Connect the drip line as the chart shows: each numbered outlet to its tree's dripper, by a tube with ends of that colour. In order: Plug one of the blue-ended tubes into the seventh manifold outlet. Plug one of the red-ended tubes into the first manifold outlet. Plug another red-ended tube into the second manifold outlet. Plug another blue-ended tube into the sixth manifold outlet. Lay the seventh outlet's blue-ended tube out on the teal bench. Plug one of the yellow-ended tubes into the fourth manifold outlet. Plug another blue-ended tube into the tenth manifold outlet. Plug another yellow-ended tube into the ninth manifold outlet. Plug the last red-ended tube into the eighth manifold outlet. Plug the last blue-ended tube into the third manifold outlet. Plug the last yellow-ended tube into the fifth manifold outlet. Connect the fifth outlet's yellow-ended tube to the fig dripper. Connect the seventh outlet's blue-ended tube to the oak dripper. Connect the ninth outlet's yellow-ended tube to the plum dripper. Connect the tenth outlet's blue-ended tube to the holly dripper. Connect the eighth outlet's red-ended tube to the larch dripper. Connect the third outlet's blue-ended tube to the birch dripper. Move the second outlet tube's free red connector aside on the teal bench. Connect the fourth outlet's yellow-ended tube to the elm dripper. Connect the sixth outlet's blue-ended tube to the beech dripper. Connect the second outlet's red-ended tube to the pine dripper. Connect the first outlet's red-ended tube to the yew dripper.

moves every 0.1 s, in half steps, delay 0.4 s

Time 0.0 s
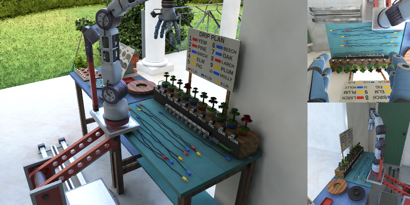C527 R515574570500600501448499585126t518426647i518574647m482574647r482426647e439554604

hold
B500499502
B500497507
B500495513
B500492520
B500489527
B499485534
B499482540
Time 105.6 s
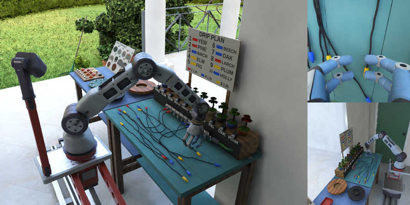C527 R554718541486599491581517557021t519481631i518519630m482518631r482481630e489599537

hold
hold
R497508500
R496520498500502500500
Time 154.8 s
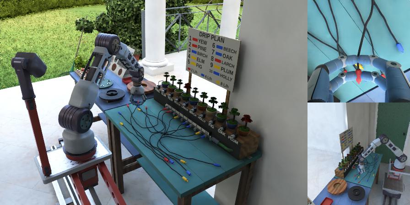C527 R474709652500600500401500512000t519493631i518505631m482511629r482488630e438585590

R574496448500536500500
R576498441500536500500
R577500436500534500500
R575502430500532500500
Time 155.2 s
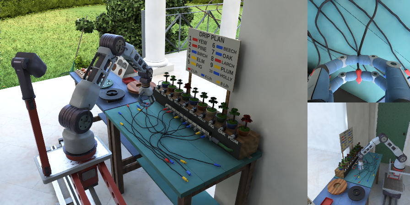C527 R489708643500600500408500539000t519493631i518505631m482511629r482488630e445585585

R571504425499528498500
R570504423499526498500
R569504425500526500500
R567504423500526500500t500516488
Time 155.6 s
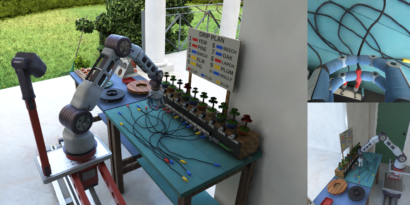C527 R505707630500600500421500561000t519493631i518505631m482511629r482488630e453585578

R568506420499524498500
R568508420499520498500
R567512419500516500500
R563514417500512500500
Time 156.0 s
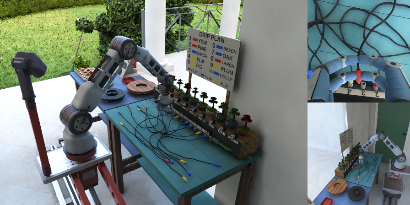C527 R519708614500600500435500576000t519493631i518505631m482511629r482488630e461585571

R562516415499508498500
R560518413499504498500
R557524429
R552532459
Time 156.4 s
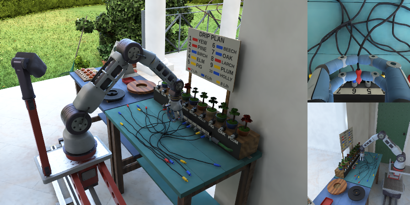C527 R533710596500600500446500584000t519493631i518505631m482511629r482488630e469587562

R543532488
R530528503
R516516508
R506508505
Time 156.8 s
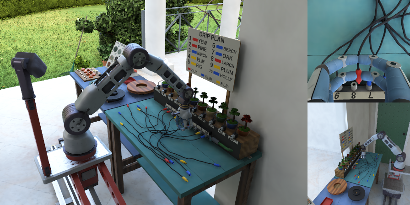C527 R546715580500600500448500586000t519493631i518505631m482511629r482488630e477591554

hold
hold
hold
R506502505
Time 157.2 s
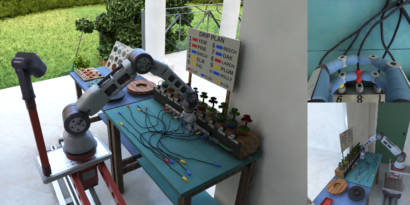C527 R551720580500600500448500585000t519493631i518505631m482511629r482488630e482597555

R512506509
R513508511
R514504509
R514502509
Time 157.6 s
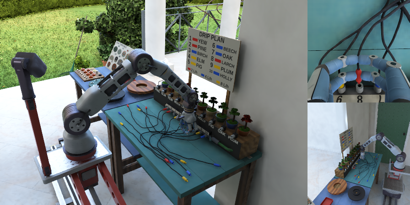C527 R551720580500600500448500586000t519493631i518505631m482511629r482488630e482597555

R513498508
R513496508
R514496509
hold
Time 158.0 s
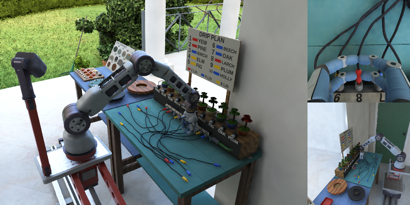C527 R554721582500600500448500585000t519493631i518505631m482511629r482488630e484600556

hold
hold
hold
R501498502
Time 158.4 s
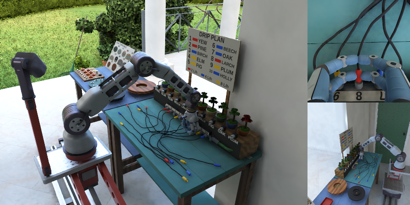C527 R556721583500600500448500586000t519493631i518505631m482511629r482488630e485602556

R499498498
R498498497
hold
hold
Rt500514489i500479484m500481487r500521485
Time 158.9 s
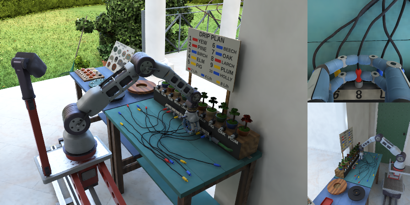C527 R556721584500600500448500586000t519493631i518505631m482510629r482488630e485602557

R496498498500502500500t500504494i500492492m500491494r500511492
Rt500493499i500507499m500503500r500498499
Rt500489500i500513500m500508501r500493500
Rt500489501i500515501m500509501r500492500
Rt500494501i500510502
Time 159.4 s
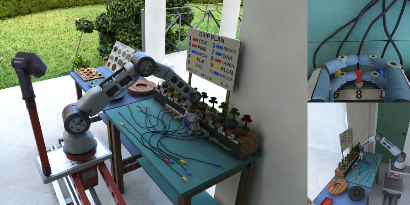C527 R556721583500600500448500586000t519493631i518505631m482511629r482489631e485602556

Ri500503500m500505501
Rr500497501
R499494498i500499500m500503501
R498482497
